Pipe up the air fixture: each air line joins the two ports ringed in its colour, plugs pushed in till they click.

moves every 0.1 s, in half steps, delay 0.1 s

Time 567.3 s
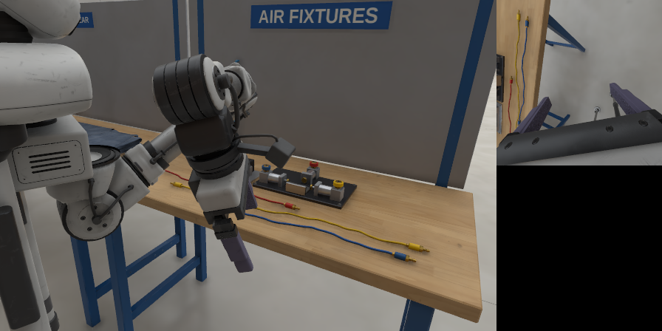C521 R503568358530592524494526404110e492530433

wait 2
R500504500500502503500
R497510500496506508500e496502511
R494518499494508512500e489500519
R490522497492512516500e487500523
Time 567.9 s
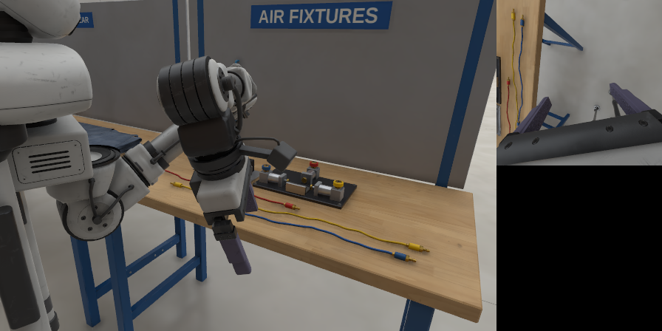C521 R502570358526594520489524403110e491530435

R489526496488516520500e485504530
R488530494483518524500e480504536
R484532492478520527500e475506540
R483530488473522527500e472506545
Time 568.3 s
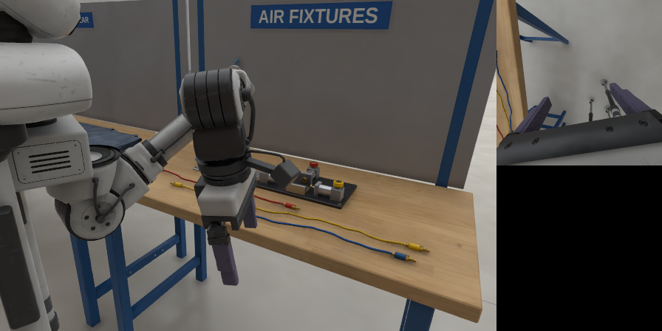C521 R500576357514599509476512404110e488531440

R482526484467522526500e467506549
R482520481460522524500e460508552
R487512477453520522500e454510554
R497500474446518515500e448510556
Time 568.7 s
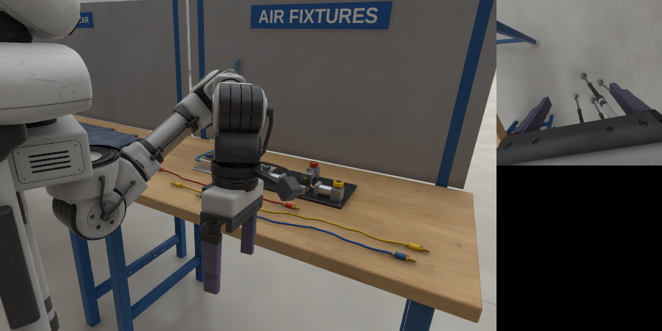C521 R496581353493597478459477412110e478533453

R509488473441514509500e442510559
R521476475436506500500e435510556
R539466482436498490500e428510554
R559454494435490480500e421510552
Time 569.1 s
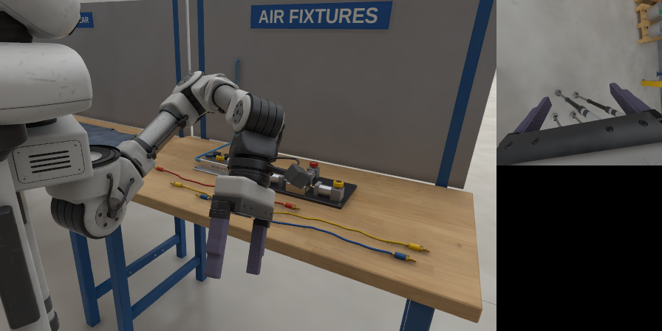C521 R501577348491578438454441433110e465534465

R578446512436480471500e416512548
R595440537442468462500e411512545
R610440566450458456500e407512537
R617442596462448451500e405512531
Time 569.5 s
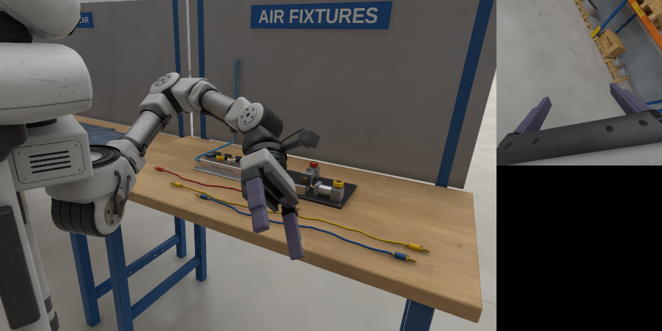C521 R520564355524543413448430451110e446537474

R620450630473438450500e403512526
R609460661483430452500e402510518
R593474689495424458500
R572490711507418467500e404510504
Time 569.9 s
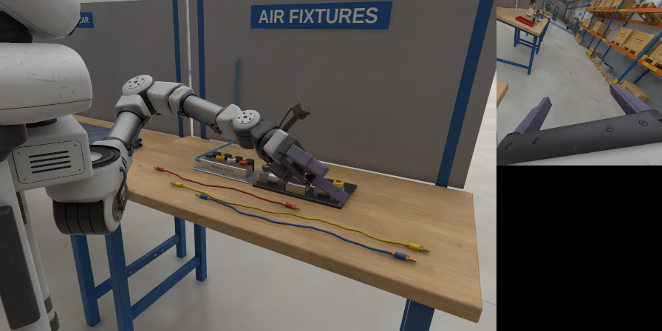C521 R541556384568518429452439438110e431539478

R546504723515416473500e406508497
R517520731522416485500e414508491
R486530728526420495500e414508488
R458542719527424505500e421506484
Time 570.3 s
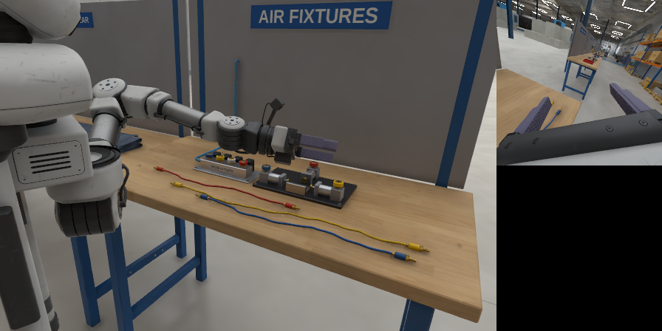C521 R547559438599510491496456410110e406542477

R436548700526428513500e427504481
R419552678526434520500e435504480
R408554654523442525500e441504477
R403552632518448526500e447504478
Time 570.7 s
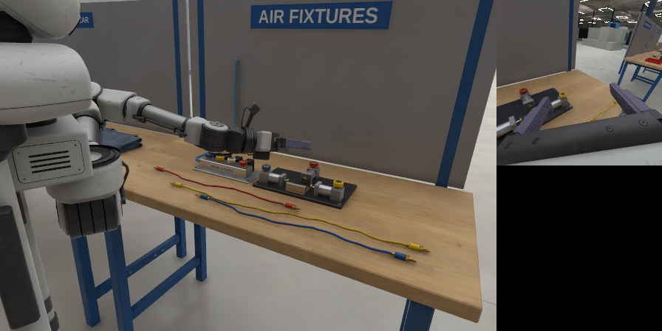C521 R530570478589520541545476414110e391543473

R405548608514456527500e455502479
R412542585511462527500e461500483
R423534563509470524500e472500484
R438526547505478519500e476500486
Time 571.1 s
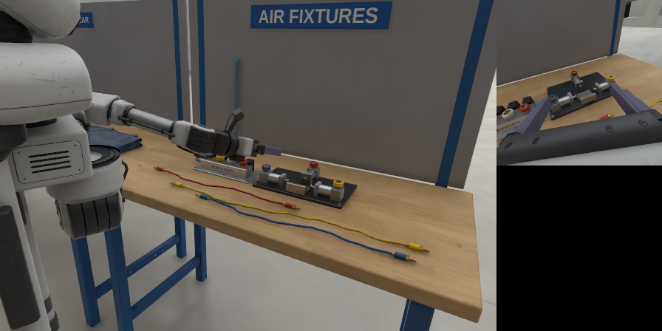C521 R511580498569531566570494429110e382544469

R454520532503484513500e485500491
R471512518502490509500e493500495
R488506507
hold
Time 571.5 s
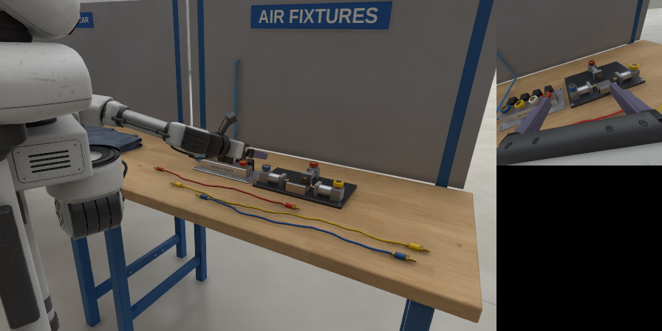C521 R503583502561534572576500435110e379544467

hold
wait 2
R494500505500494500460e501508504
R484502512497490500460e495520507
R469506522494484499460e491530505
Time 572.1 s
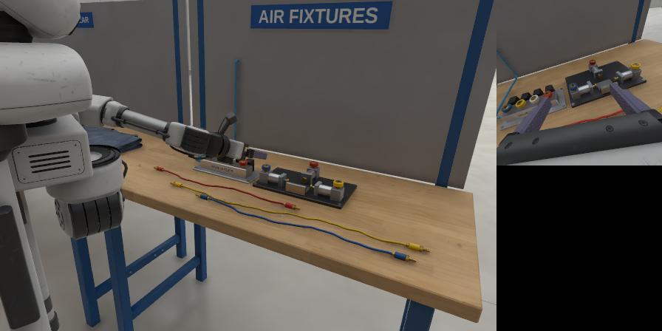C521 R503583503560534572577500436110e379545467

R455510533492476499500e486522501
R444514542492470499460
R436516548490466500460
R432516549489464499471e484526500
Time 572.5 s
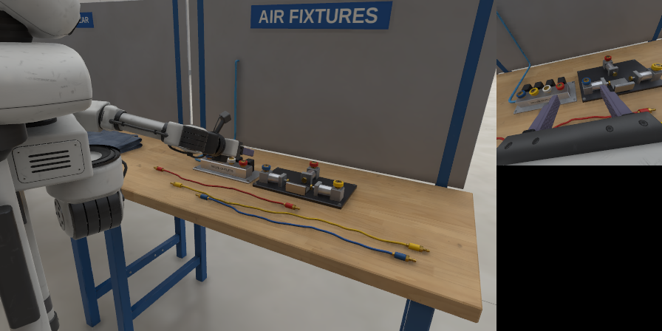C521 R492585510545539580588496453061e376549467

R432514549489462499500e488540507
R432516549489462499500
R430516547489464499500
R429516546489464499500
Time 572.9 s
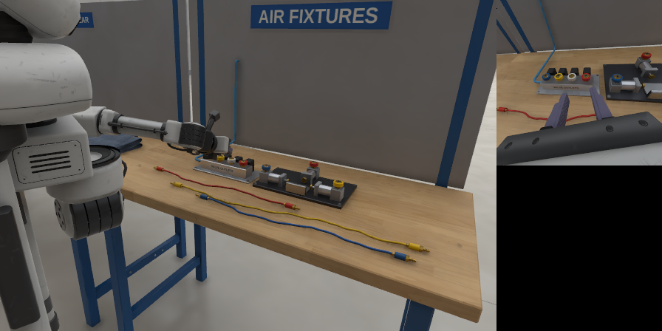C521 R479588520526545586597492475040e374555468

R430516547487462500500
R432516546487462500500
R432516543489464499500
R432516543489464499500
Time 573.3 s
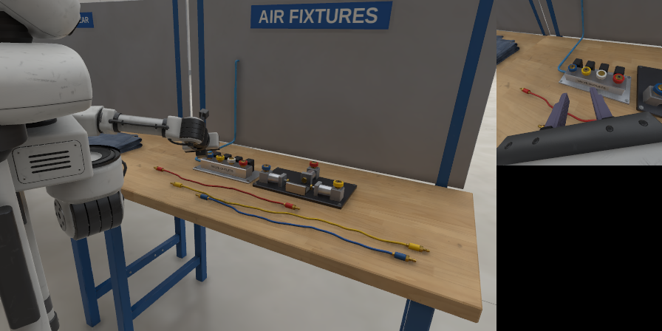C521 R464592529502552585599490503040e373555467

R431516544489464499500e507496502
R432516543490464500500
R431514542490462500500
R434516542489464499500
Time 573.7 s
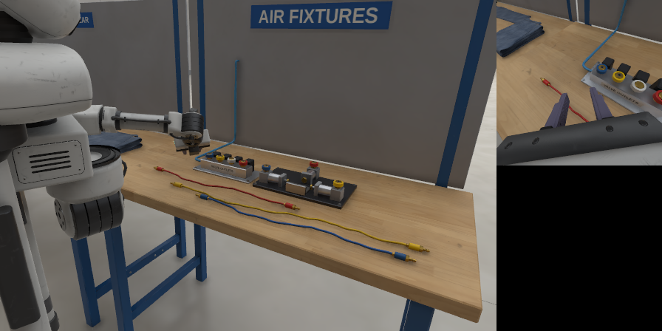C521 R449595539481559578595490530040e373555468

R432516543489464499500e512502509
R433516540487464500500e516490508
R433514540487464500500e519494511
R434516539489464499500e518504514
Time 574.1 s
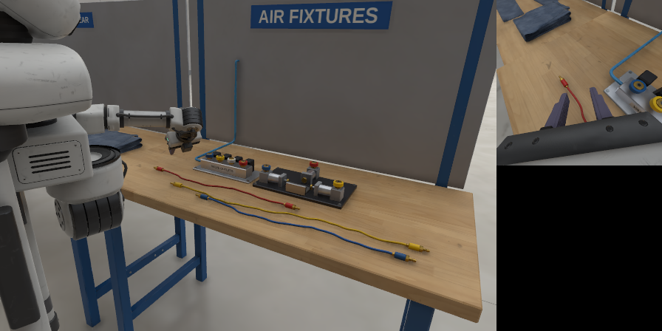C521 R433599549460567563581494558040e377556470

R436518538489464499500
R446520532492468499500
R456526525493474501500
R470528516494482499500
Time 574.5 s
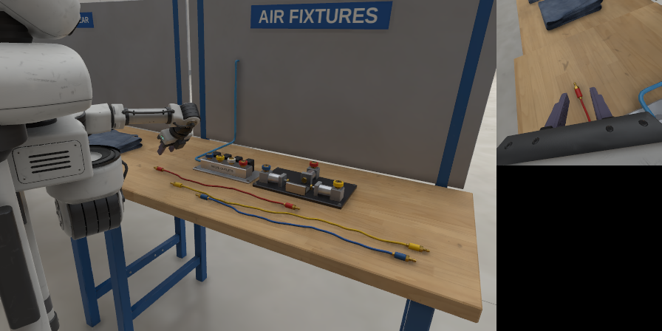C521 R420603556447571546564498577040e381559473

R482526509497488500500
R494520505
R500516503500498500500
R500508500
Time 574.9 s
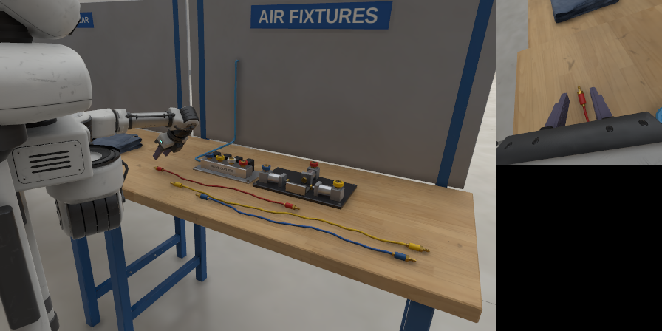C521 R416608558444572540558500582040e382561475

hold
hold
hold
hold
R497510502500498500487
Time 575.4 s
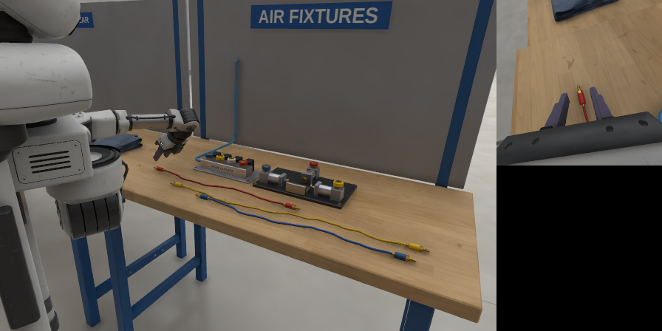C521 R416609558444573540557500582040e382562475

R494520502500494500500
R492532503500492500500
R490540503500490500500
R491542502e505516506
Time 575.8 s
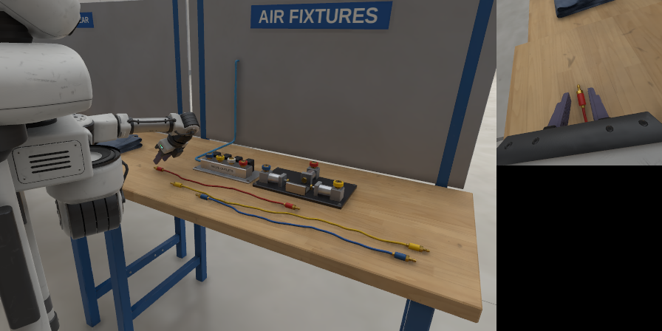C521 R415615559442573536553500585027e383566476

R496536501500496500500
R498524501
R500516500
hold
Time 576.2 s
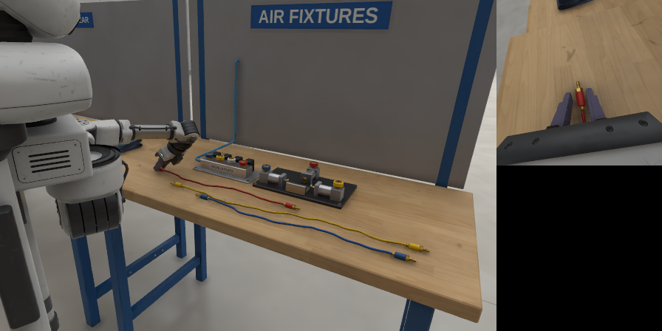C521 R414621559441573535551500586027e383568477

hold
hold
R500500500500500500473
hold
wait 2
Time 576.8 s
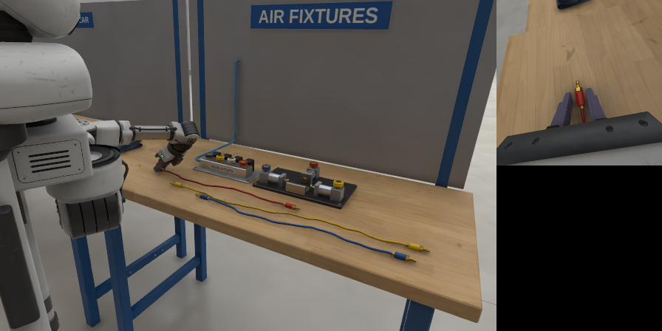C521 R414621559441573535551500586027e383568477

hold
hold
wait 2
R500492500
R500484500
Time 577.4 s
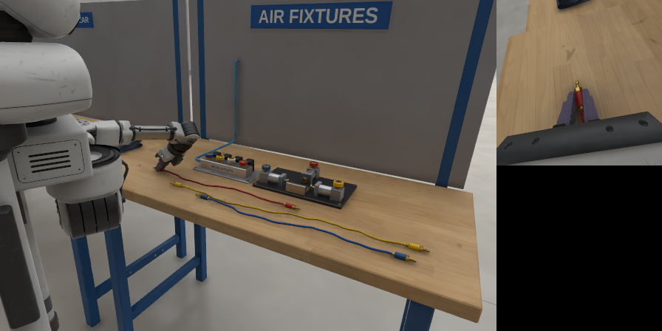C521 R414620559441573535551500586014e383568477

R504474499502496496500
R509466498503492490500
R518462496503488485500
R526462495505484481500
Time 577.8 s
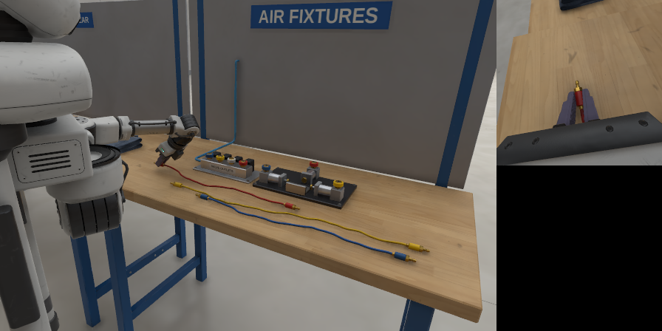C521 R416614558444576534546495588014e383566476

R535464493506482475500
R542468492508480471500
R544472491508478471500
R544472491508478471500e507496502
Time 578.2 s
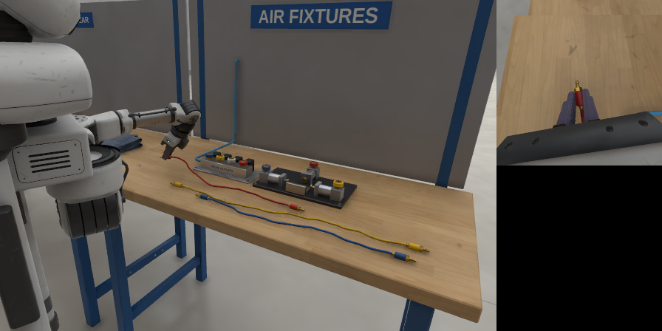C521 R425607557455584531531482593014e385566477

R544474491508478471500e508480501
R547476491508478471500e506476498
R549480492508478471500e506490501
R552484492508478471500e505504503
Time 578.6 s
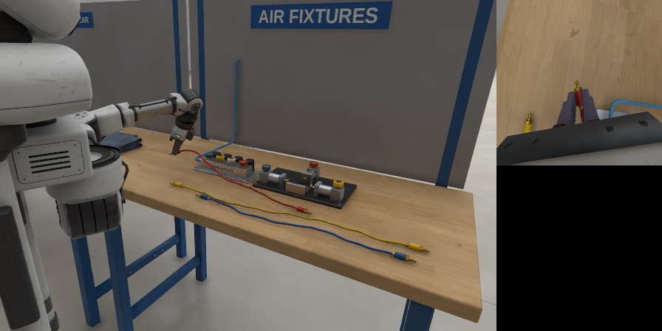C521 R433602555467590530513473595014e386563477

R554486491508478471500e507510505
R554486491508478471500e501512502
R552486492508478471500
R554486491506480469500
